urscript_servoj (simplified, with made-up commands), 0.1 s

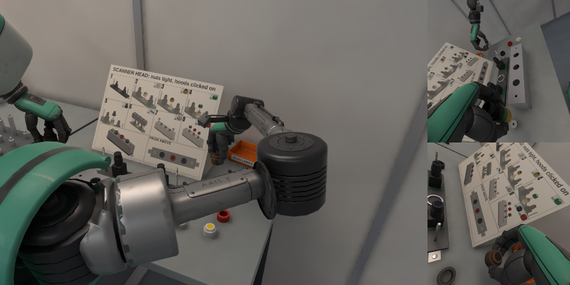R joints 110 54 -108 87 109 -46 -20, 601 -212 106, 0 -1 -100, 70 72 -1, 23, tips 15 27 124, 24 67 125, 7 64 125, -10 42 56, -22 42 51. L joints 125 84 -112 131 105 -55 -17, 396 192 152, 0 -1 -100, -49 87 -1, 24, tips 15 -28 124, 24 -69 125, 6 -66 125, -10 -43 56, -22 -41 51. Torso joints 223. Base. Camera -136 -461 598, 82 29 -50, 37 -93 5
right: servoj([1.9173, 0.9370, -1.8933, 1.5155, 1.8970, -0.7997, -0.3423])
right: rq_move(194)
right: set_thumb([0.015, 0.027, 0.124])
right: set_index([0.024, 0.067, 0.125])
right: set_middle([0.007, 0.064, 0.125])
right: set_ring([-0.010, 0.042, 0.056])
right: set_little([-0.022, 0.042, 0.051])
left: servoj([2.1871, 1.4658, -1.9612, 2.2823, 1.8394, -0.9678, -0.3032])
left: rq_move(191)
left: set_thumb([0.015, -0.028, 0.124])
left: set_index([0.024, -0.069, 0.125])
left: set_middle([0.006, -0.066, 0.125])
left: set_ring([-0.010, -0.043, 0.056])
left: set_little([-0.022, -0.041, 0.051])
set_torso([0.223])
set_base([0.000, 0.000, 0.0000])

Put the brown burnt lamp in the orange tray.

right: servoj([1.8256, 0.8379, -1.8498, 1.2494, 2.0130, -0.8313, -0.5527])
right: rq_move(234)
right: set_thumb([0.018, 0.056, 0.113])
right: set_index([0.022, 0.052, 0.120])
right: set_middle([0.006, 0.051, 0.120])
right: set_ring([-0.011, 0.042, 0.056])
left: servoj([2.1867, 1.4645, -1.9614, 2.2805, 1.8404, -0.9678, -0.3040])
left: rq_move(231)
left: set_thumb([0.018, -0.058, 0.113])
left: set_index([0.022, -0.052, 0.120])
left: set_middle([0.005, -0.052, 0.119])
left: set_little([-0.021, -0.041, 0.052])
